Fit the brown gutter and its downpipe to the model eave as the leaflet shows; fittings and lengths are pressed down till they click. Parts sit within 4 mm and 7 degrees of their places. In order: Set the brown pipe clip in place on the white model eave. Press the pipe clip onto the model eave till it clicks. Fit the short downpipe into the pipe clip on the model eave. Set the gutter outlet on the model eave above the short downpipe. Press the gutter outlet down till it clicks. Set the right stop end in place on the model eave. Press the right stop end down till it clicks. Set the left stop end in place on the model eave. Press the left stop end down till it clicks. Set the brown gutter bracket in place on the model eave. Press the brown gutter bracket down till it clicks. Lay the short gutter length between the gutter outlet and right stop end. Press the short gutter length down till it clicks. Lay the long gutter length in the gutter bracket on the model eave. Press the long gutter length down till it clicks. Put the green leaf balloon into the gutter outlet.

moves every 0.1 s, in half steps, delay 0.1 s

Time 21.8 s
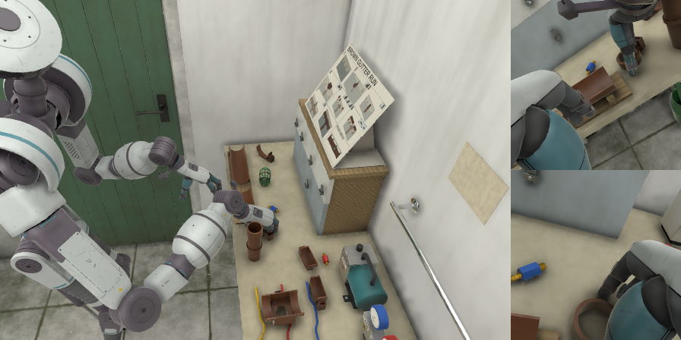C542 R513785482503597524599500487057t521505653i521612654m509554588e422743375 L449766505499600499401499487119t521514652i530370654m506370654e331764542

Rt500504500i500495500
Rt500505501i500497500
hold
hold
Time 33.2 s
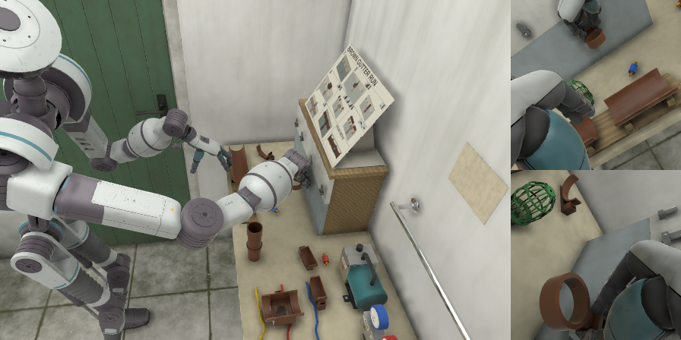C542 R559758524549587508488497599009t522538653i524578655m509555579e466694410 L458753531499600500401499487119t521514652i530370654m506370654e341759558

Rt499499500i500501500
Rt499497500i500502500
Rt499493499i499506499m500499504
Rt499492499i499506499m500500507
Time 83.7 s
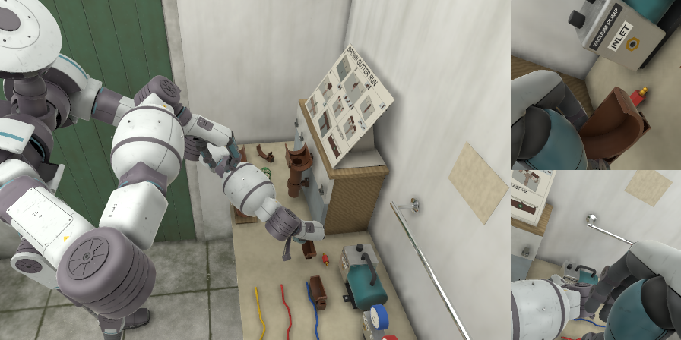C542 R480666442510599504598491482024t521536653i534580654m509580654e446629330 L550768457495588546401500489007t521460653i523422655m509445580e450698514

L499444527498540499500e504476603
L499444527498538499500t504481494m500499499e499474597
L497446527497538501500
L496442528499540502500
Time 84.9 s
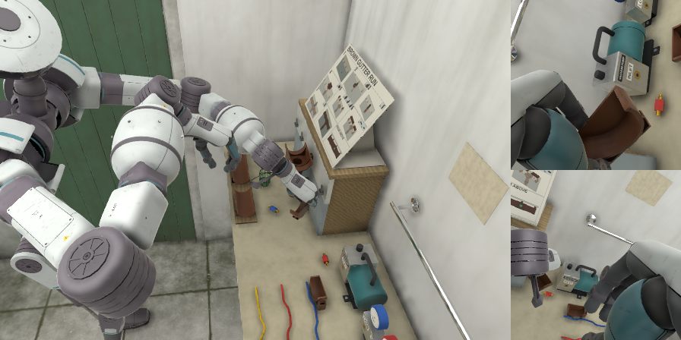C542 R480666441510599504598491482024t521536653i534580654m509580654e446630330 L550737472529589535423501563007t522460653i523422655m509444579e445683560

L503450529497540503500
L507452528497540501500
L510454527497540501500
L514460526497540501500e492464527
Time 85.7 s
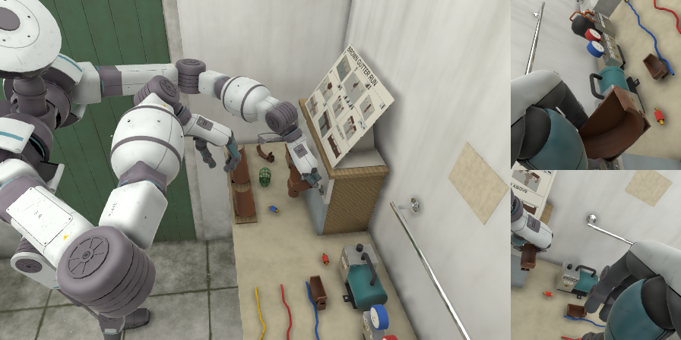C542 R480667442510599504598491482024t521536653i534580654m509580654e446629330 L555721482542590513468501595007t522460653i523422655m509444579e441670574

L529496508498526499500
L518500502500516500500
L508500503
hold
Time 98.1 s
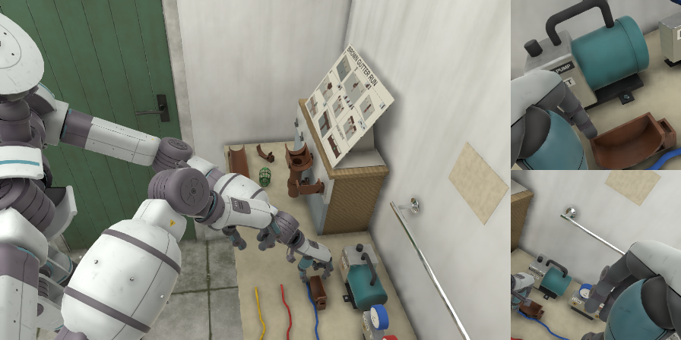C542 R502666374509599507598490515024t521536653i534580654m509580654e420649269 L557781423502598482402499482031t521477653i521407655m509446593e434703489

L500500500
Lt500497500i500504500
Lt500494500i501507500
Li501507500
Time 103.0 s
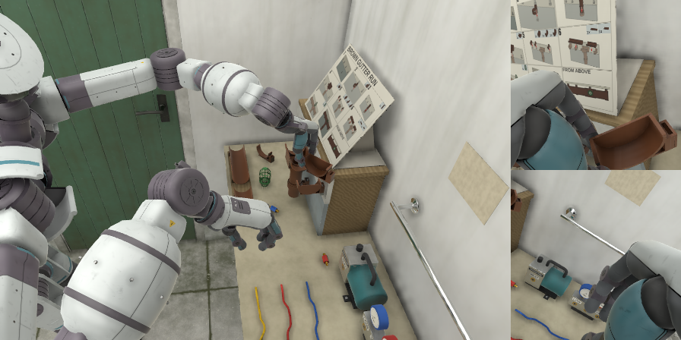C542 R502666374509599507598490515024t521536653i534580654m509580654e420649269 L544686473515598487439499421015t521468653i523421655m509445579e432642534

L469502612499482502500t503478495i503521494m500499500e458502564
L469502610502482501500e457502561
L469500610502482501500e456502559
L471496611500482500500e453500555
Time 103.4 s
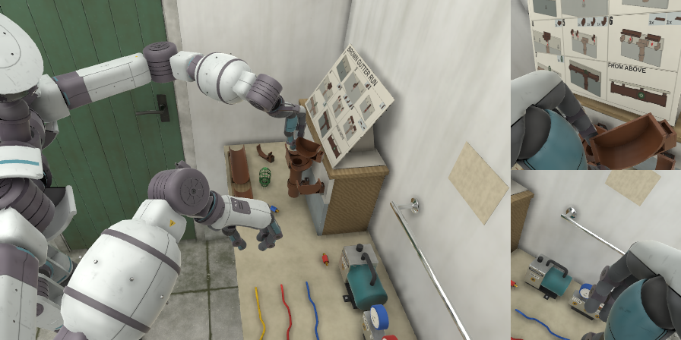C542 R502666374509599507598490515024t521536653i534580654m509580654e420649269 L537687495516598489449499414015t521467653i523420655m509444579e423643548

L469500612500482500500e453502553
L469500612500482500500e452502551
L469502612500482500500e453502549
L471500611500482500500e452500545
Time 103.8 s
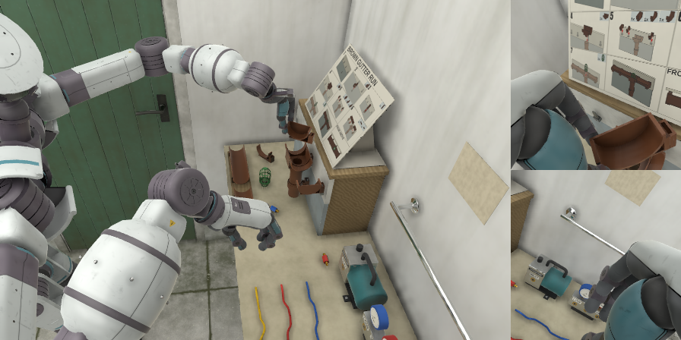C542 R502666374509599507598490515024t521536653i534580654m509580654e420649269 L531687518518598491460499408015t521467653i523420655m509444579e413643559

L469500610500482500500e453500543
L469500610500482500500e454502539
L469500610500482500500e455502537
L469500610500482500500e456502535
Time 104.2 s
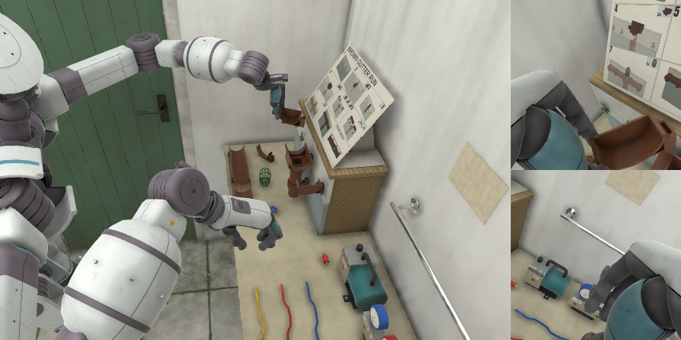C542 R502666374509599507598490515024t521536653i534580654m509580654e420649269 L525687540519598493472499404015t521467653i523420655m509444579e403643568

L469500612502482501500e457500531
L470502613502482501500e458502529
L473506611500482500500e463502525
L477518606500480500500e470508519
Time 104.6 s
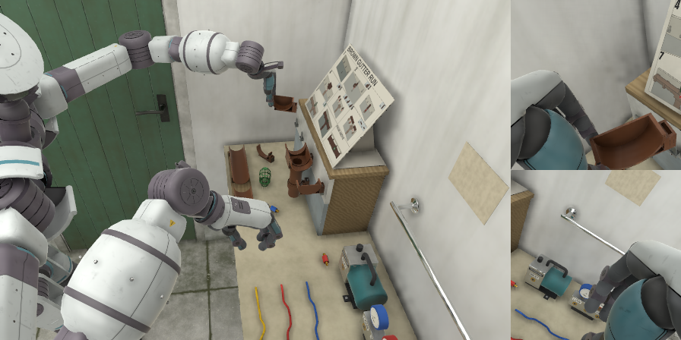C542 R502666374509599507598490515024t521536653i534580654m509580654e420649269 L519687563520598496484499401015t521467653i523420655m509444579e395644574

L490536594501478498500e486516510
L504554578501478498500e503524497
L517578553500480500500e522546487
L528584533503482499500
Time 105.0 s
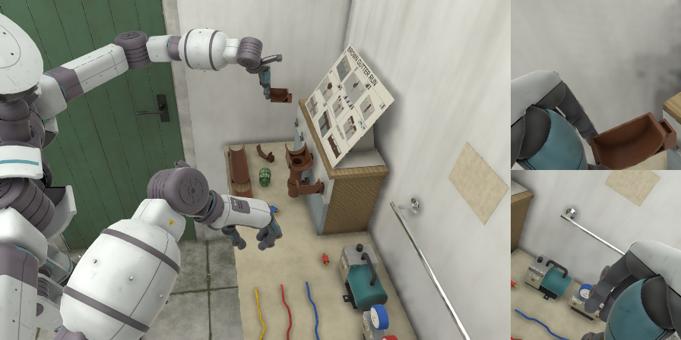C542 R502666374509599507598490515024t521536653i534580654m509580654e420649269 L517693582520598498498498400015t521467653i523420655m509444579e391647576

L533590514503484499500
L534586506503486499500
L530566500503488499500
L520548499503492499500
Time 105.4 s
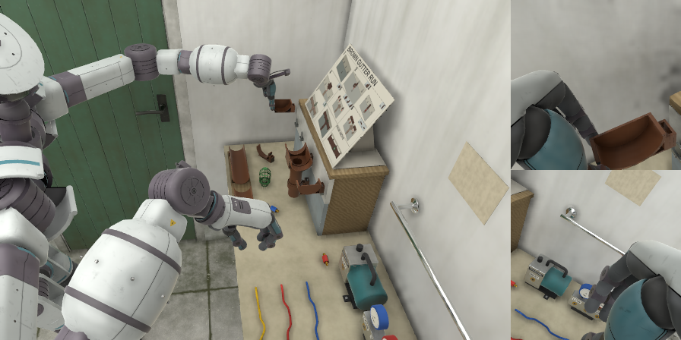C542 R503666374509599507598490515024t521536653i534580654m509580654e420649269 L522710587520598501510499400015t521467653i523420655m509444579e399656571

L511524500
L503508499500498500500
hold
hold
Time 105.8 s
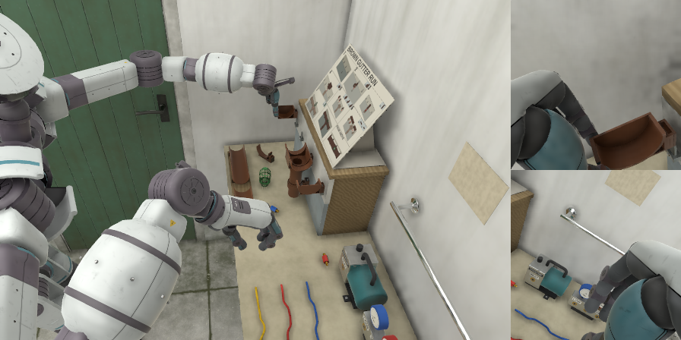C542 R502666374509599507598490515024t521536653i534580654m509580654e420649269 L525717587520598502514499401015t521467653i523420655m509444579e402660568

hold
L506508500501502498500
L513514500501504496500
L511522500
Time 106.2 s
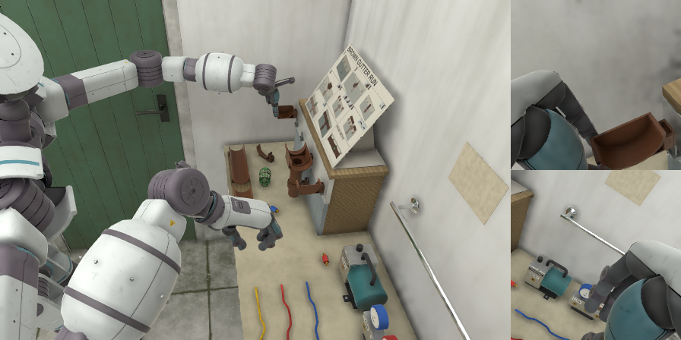C542 R502666374509599507598490515024t521536653i534580654m509580654e420649269 L525717587521598502513499401015t521467653i523420655m509444579e402660568

L504520499501502498500e500502500
L500512500
hold
hold
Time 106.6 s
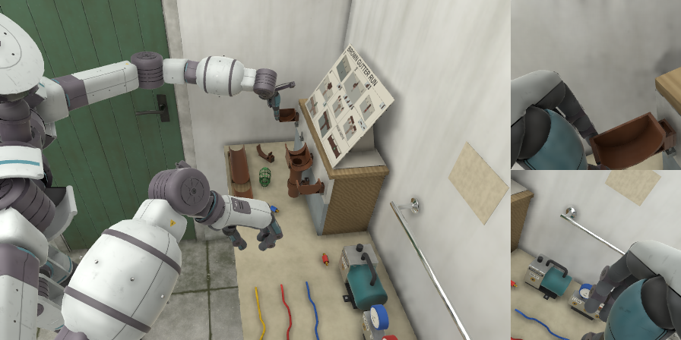C542 R502666374509599507598490515024t521536653i534580654m509580654e420649269 L527721587522598502512500401015t521467653i523420655m509444579e403661568

hold
hold
L500510500
L500518500
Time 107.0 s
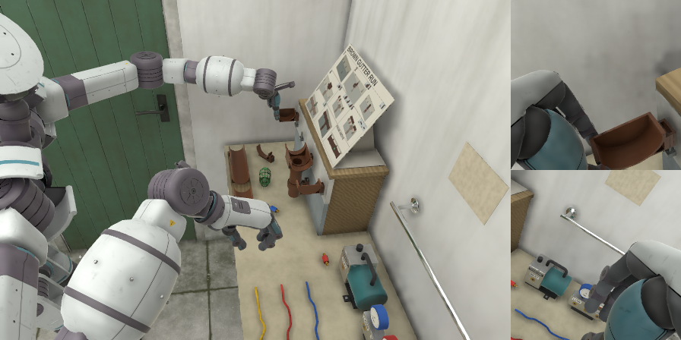C542 R502666374509599507598490515024t521536653i534580654m509580654e420649269 L527721587522597502512500401015t521467653i523420655m509444579e403661568

L500524500
L500518500t503484496i503517495
L500512500t501495499i501506499
Lt499500500i500499500
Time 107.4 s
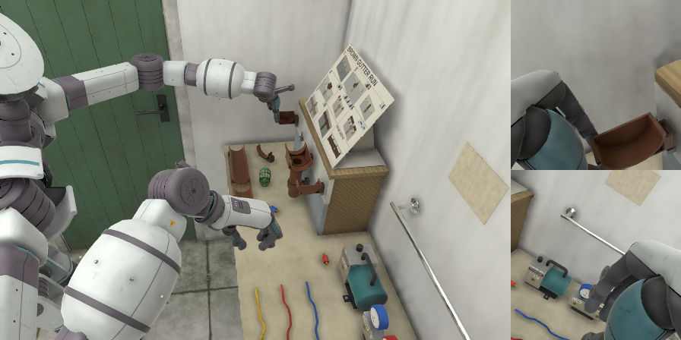C542 R502666374509599507598490515024t521536653i534580654m509580654e420649269 L527725587522597502512500401015t522467653i523420655m509444579e403663567

Lt499500500
Lt500501500
Li500500499
Lt500503500i499498500
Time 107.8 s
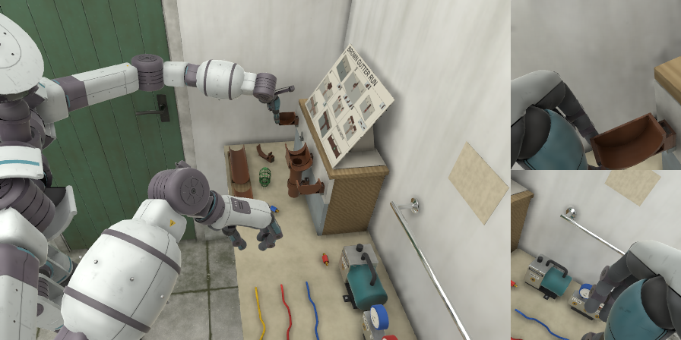C542 R502666374509599507598490515024t521536653i534580654m509580654e420649269 L527725587522597502512500401018t521470654i523418655m509444579e403663567

Lt500506499i499492499m500501504
Lt500507500i499491500m500500507
Lt500504500i499494500m500500507
Lt500499500i500499500m500500507
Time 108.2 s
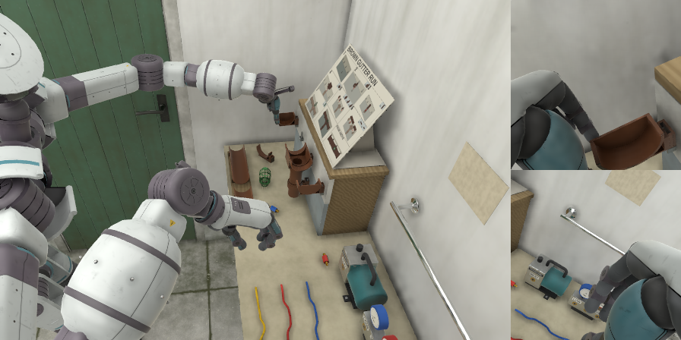C542 R502666374509599507598490515024t521536653i534580654m509580654e420649269 L527725587522597502512500401027t521475653i522411655m509445583e403663567

Lt500498500m500501506
L499496502m500501505
L500480500m500500503
L503462499
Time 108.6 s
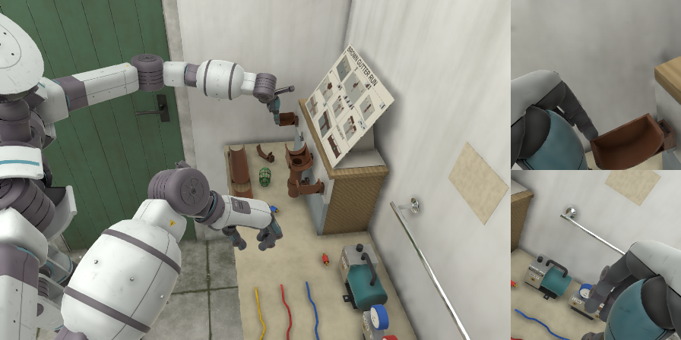C542 R502666374509599507598490515024t521536653i534580654m509580654e420649269 L527725587522597502512500401026t521474653i522410655m509446591e403663567

L515454495499500497500
L531460490499500496500
L548474483500500494500
L562490480503500492500e546492461
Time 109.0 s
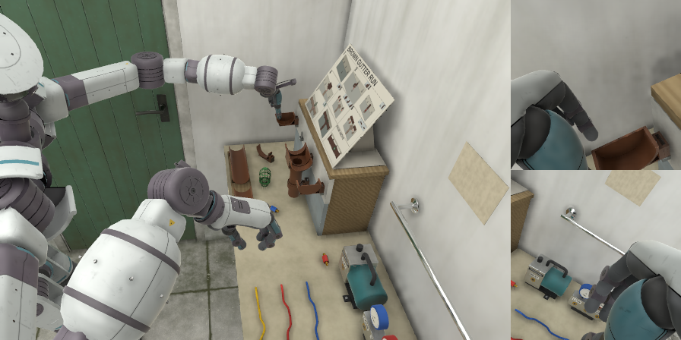C542 R502666374509599507598490515024t521536653i534580654m509580654e420649269 L531716586524597502512499401026t521474653i522410655m509445592e407660564

L567500479503498491500e548496454
L564502480503498491500
L550502484501498490500
L534510489
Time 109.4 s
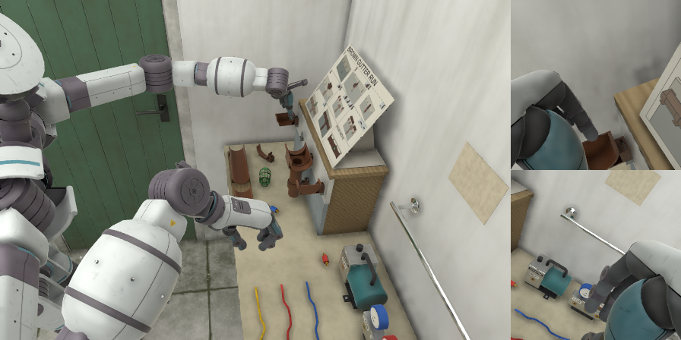C542 R503666374509599507598490515024t521536653i534580654m509580654e420649269 L544716582529595503513500401026t521474653i522410655m509445592e416660555

L517520495501500496500
L507524498
L502532501
L503532499
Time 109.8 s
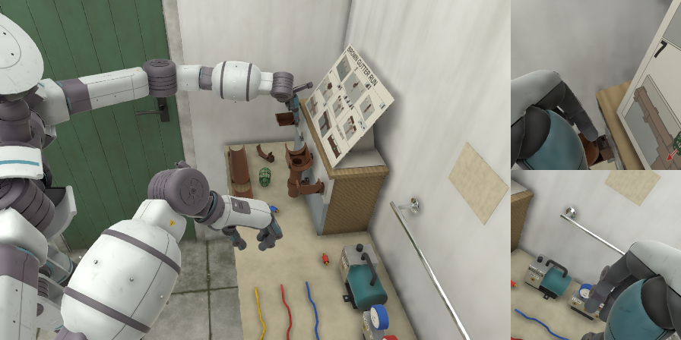C542 R502666374509599507598490515024t521536653i534580654m509580654e420649269 L547719581531595504513500401026t521474653i522410655m509445592e418662553

L504536499
L506544500i499498501
hold
L506540502i499498501
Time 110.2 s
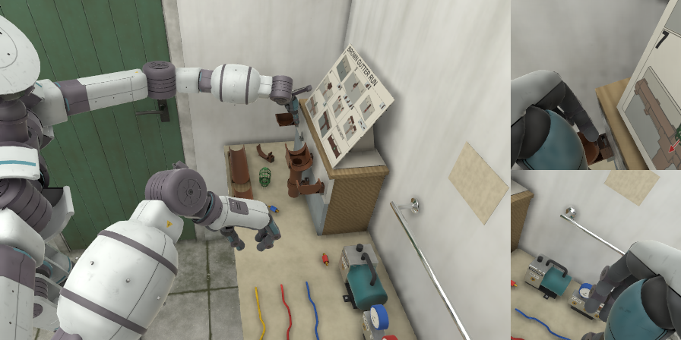C542 R501666373509599507598490515024t521536653i534580654m509580654e420649269 L547720581533594507513503401026t521474653i523411654m509445592e418663551

L504522501
L501500503i498497501e494490511
L491474501e483478524
L477450500e473470533
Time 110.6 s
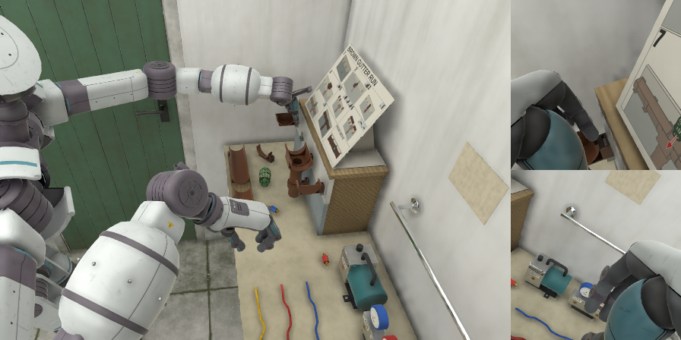C542 R502667374508599507598491515024t521536653i534580654m509580654e420649269 L547720581532595507513503401026t521474653i523410655m509445592e418663552

L466440499i499500500
L463450495i500501500
L476480496
Li500501499
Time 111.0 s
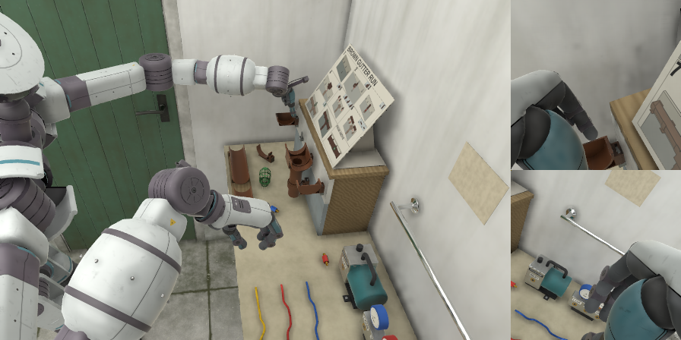C542 R502666374509599507598490515024t521536653i534580654m509580654e420649269 L542711581532595505513501401027t521474653i522408655m509445592e412658559

hold
hold
hold
L482490498499506504500t500498500i500502500
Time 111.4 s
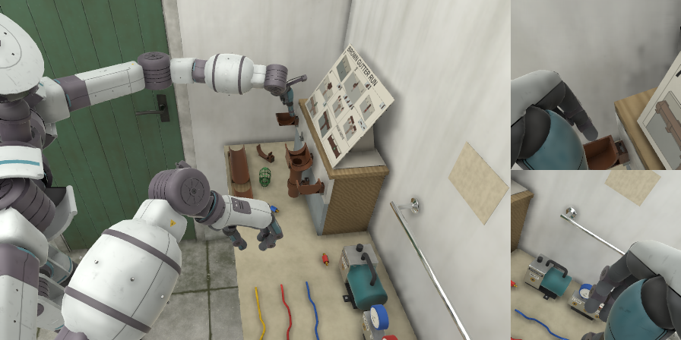C542 R503666374509599507598490515024t521536653i534580654m509580654e420649269 L541711580532595504513500401027t521474653i522410654m509445592e412658560

L464486500499512508500t500494499i500504500
L446488508500520513500t500499500i500500501
L436502518498528516500t500499500i500501500
L434522530500532519500t500502500e434496553
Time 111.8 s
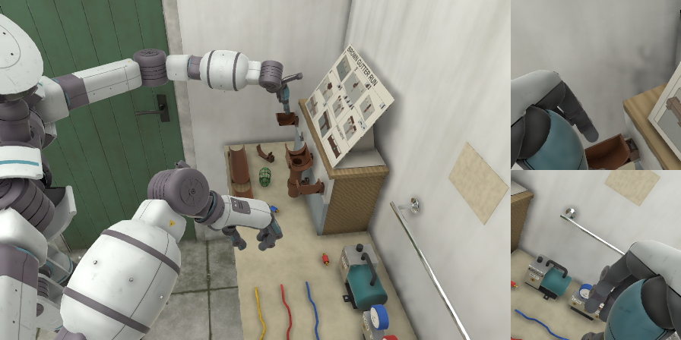C542 R502666374509599507598490515024t521536653i534580654m509580654e420649269 L535708580528596502505500400022t521471653i522412655m509445592e406656565

L439540540500532519500t500501500i500501500e439500546
L449558548501532520500
L455570554501530520500
L459580555504530518500
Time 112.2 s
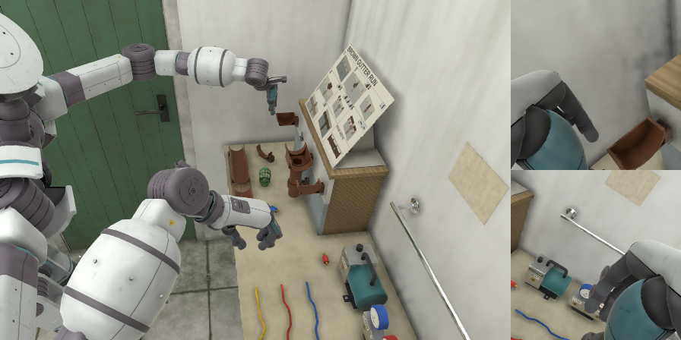C542 R502666374509599507598490515024t521536653i534580654m509580654e420649269 L522715587515599498483500401023t521472653i522412655m509445592e394657574

L461582556505530517500
L465588551505530517500e471524515
L469590544507530517500e480522510
L476590532507530515500e488526504
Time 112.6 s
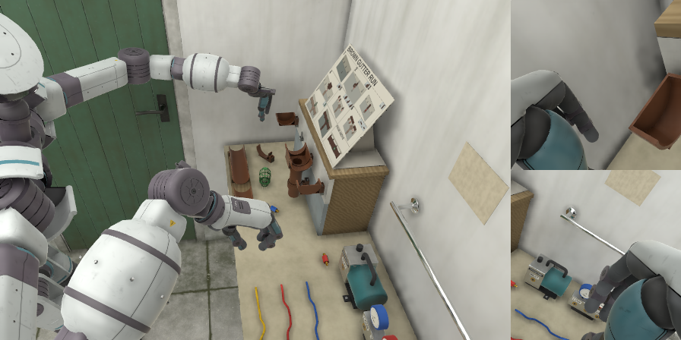C542 R502666374509599507598490515024t521536653i534580654m509580654e420649269 L514731598502600499463500407023t521472653i522412655m509445592e387662578

L484590522508528513500e494530498
L491586514508526513500
L493590508508526513500
L497590503509526512500
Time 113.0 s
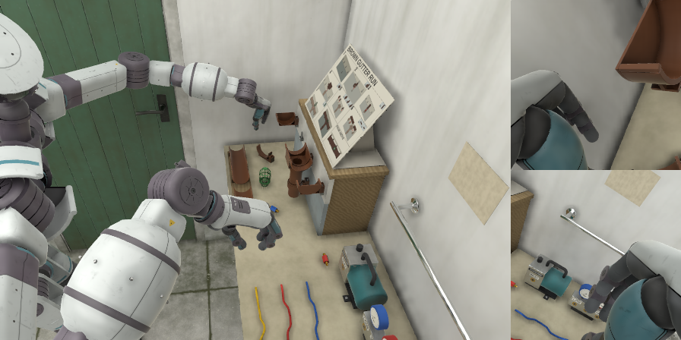C542 R502666374509599507598490515024t521536653i534580654m509580654e420649269 L510749604491599505445499416023t521472653i522412655m509445592e386668578

L500584500509524510500
L501568498508518507500e513524488
L501548498507512505500e510514491
L502520501504506501500
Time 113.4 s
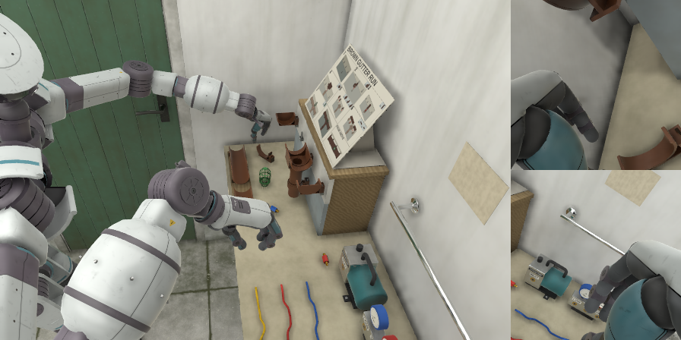C542 R502666374509599507598490515024t521536653i534580654m509580654e420649269 L509766604485598512432498426023t521472653i522412655m509445592e389675575

L501506498
hold
hold
L500502500
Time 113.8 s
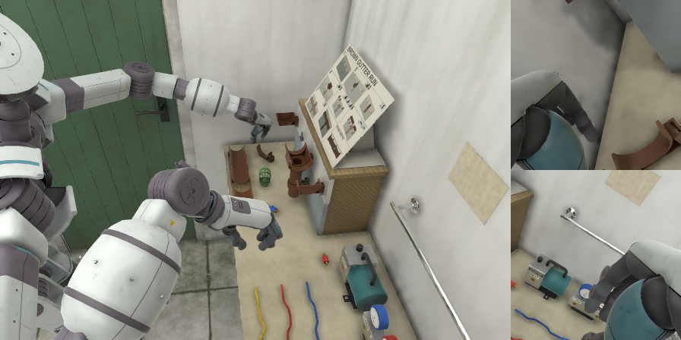C542 R502666374509599507598490515024t521536653i534580654m509580654e420649269 L509768604484598514430499428023t521472653i522412655m509445592e389675574

hold
hold
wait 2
L503520499
L503540499
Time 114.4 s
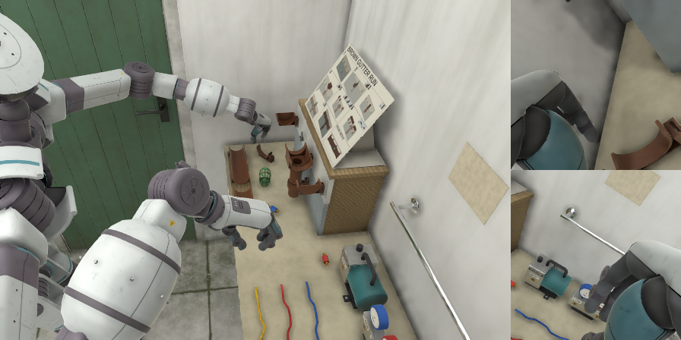C542 R502666374509599507598490515024t521536653i534580654m509580654e420649269 L509768604484598514430499428023t521472653i522412655m509445592e389675574

L503554499
L501550503
L502542501
L498538499
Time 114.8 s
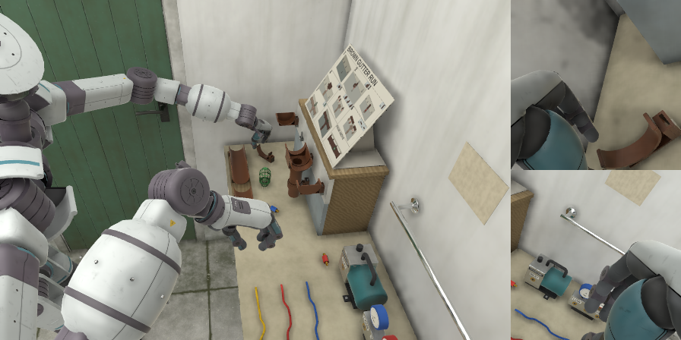C542 R502666374509599507598490515024t521536653i534580654m509580654e420649269 L510777604484598514430499428023t521472653i522412655m509445592e391680571

L500522500
L499508502
L500502500
Lt500499500i500503500
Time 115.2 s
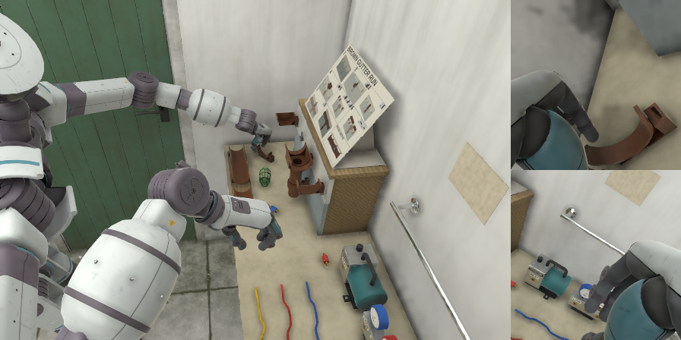C542 R502666374509599507598490515024t521536653i534580654m509580654e420649269 L510782604485598514430499428023t521472653i522412655m509445592e392683570

Lt500496500i501506500
Li501506500
Lt500496500i501506500
Lt500496500i500506500
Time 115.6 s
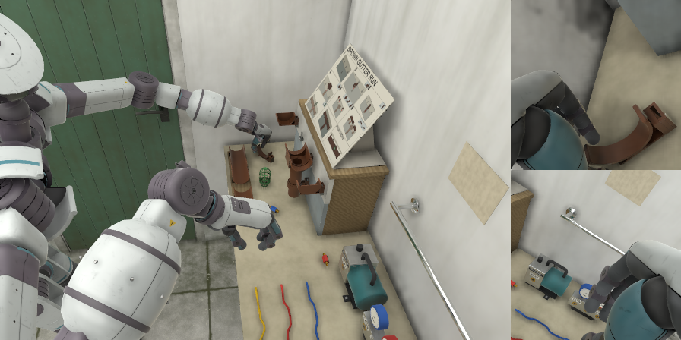C542 R502666374509599507598490515024t521536653i534580654m509580654e420649269 L509782604484598514430499428018t521469653i523417655m509445592e392683570

Li500506500
Lt500496500i501506500
Lt500496500i501506500
Lt500497499i501504498
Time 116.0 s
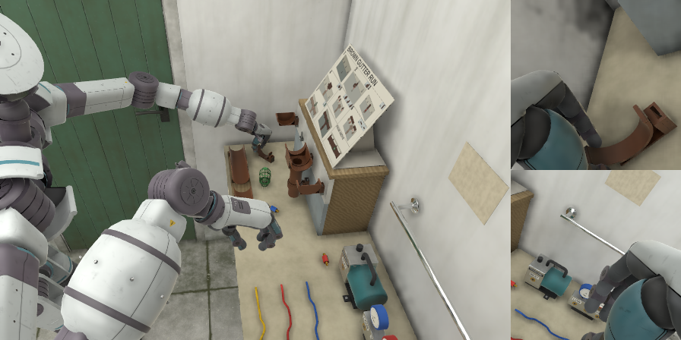C542 R502666374509599507598490515024t521536653i534580654m509580654e420649269 L509782604485598514430499428011t521465653i524424655m509445592e392683570

Lt501489497i502512496m500500497
Lt502481494i503518493m500501496
Lt502479494i503520493m500500496
L500498500m500500496
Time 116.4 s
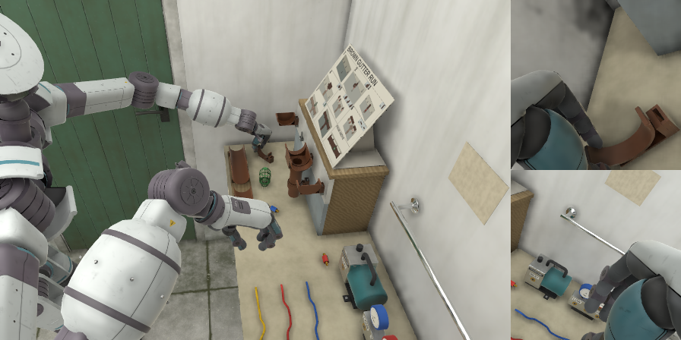C542 R502666374509599507598490515024t521536653i534580654m509580654e420649269 L509782604484598514430499428009t521464653i524425655m509446590e392683570

L500488500m500500496e501486504
L500476500m500500496
L500462500m500500496
L500458500
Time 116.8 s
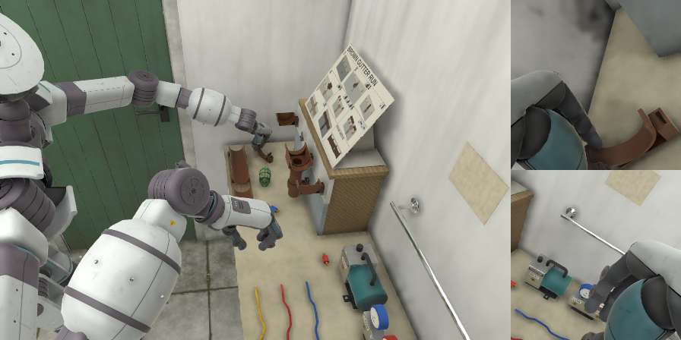C542 R502666374509599507598490515024t521536653i534580654m509580654e420649269 L510779604485598514430499428008t521464653i524426654m509445584e392680571

L500464500t503480494m500500496
L500472500
L500486500
Lm500499498
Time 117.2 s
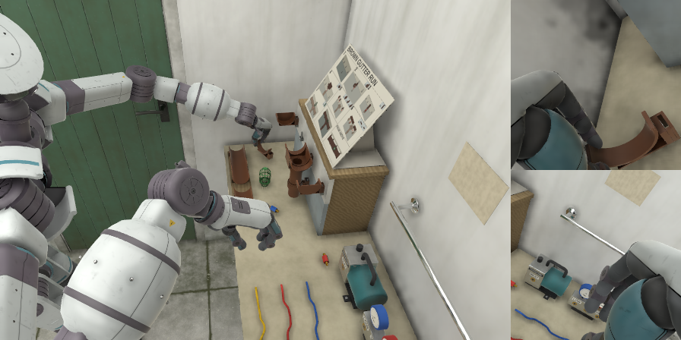C542 R502666374509599507598490515024t521536653i534580654m509580654e420649269 L509773604484598514430499428008t521464653i524426655m509445580e390678573

hold
hold
hold
hold
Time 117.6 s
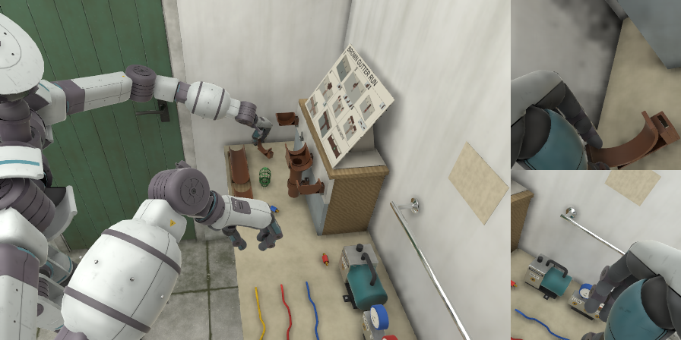C542 R502666374509599507598490515024t521536653i534580654m509580654e420649269 L509772604484598514430499428009t521464653i524426655m509444578e390678573

hold
L500498500
hold
hold
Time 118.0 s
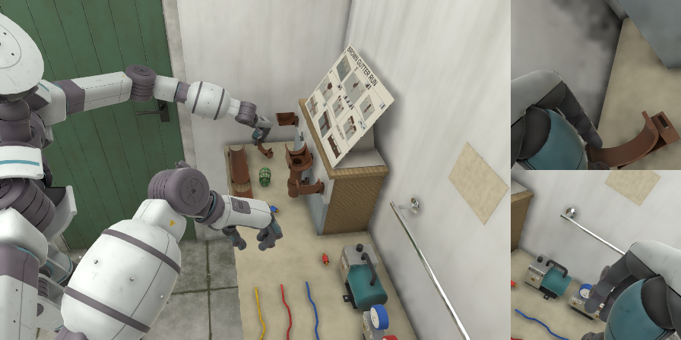C542 R502666374509599507598490515024t521536653i534580654m509580654e420649269 L509772604484598514430499428009t521464653i524426655m509444578e390678573

hold
L496484488500496500500
L493464472498490499500
L491438454499482497500t504480494e491468514
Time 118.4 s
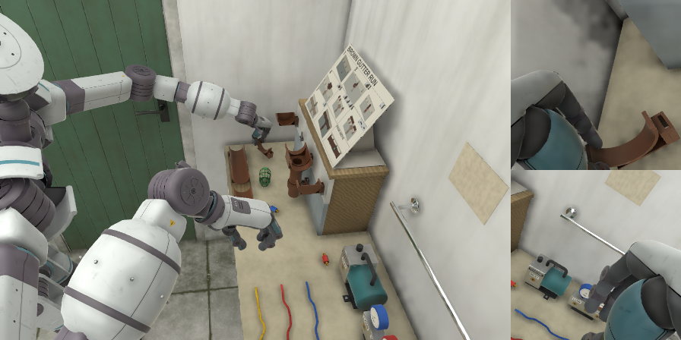C542 R502666374509599507598490515024t521536653i534580654m509580654e420649269 L509771604484598514431499428009t521464653i524426655m509444578e390678573

L487424440497474497500e495462513
L486412431497472497500e499460510
L485408429497470497500e502462507
L485408429497470497500e508462503
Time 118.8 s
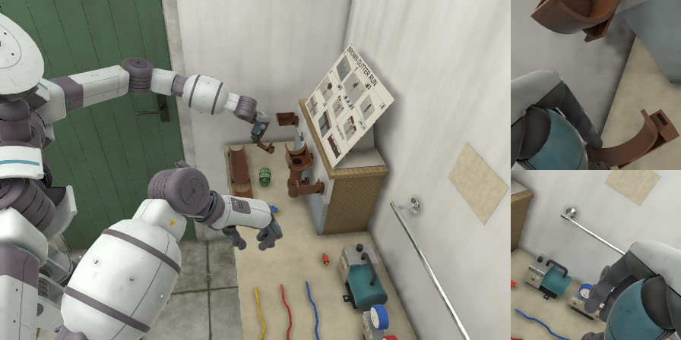C542 R502666374509599507598490515024t521536653i534580654m509580654e420649269 L507757593485598510443500418009t522464653i524425655m509444578e388671576

L485410429497470497500
L485408429499470497500
L486406427498468499500
L488406426498468499500e530464487
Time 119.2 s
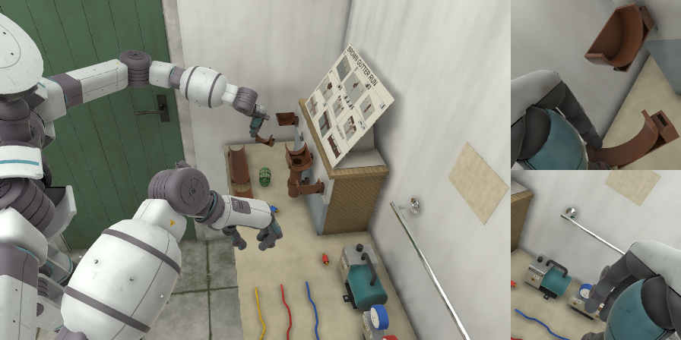C542 R502666374509599507598490515024t521536653i534580654m509580654e420649269 L503736577488599506463501407009t522464653i524425655m509444578e389663576

L496408428499468497500e536462483
L513418434499466497500e551470469
L533430442497462497500e567478454
L563452461499462496500
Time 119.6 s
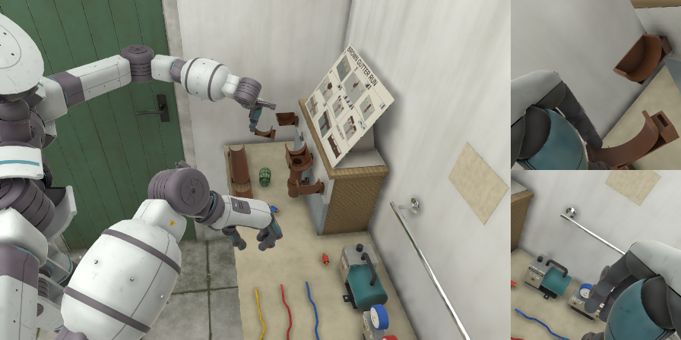C542 R502666374509599507598490515024t521536653i534580654m509580654e420649269 L503721565490599503482501402009t522464653i524425655m509444578e395658574

L584476479501464496500
L595500496501468496500
L592508505501474496500
L573512509501480496500
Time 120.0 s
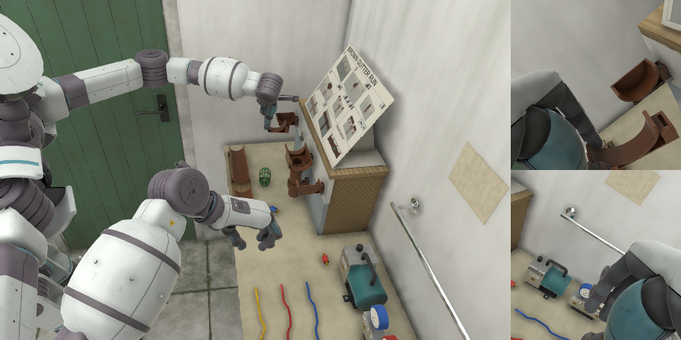C542 R502666374509599507598490515024t521536653i534580654m509580654e420649269 L518714559492600500507501400009t522464653i524425655m509444578e412657559

L550510507503486497500e551496440
L526504505
L510500501
L501500503501500498500
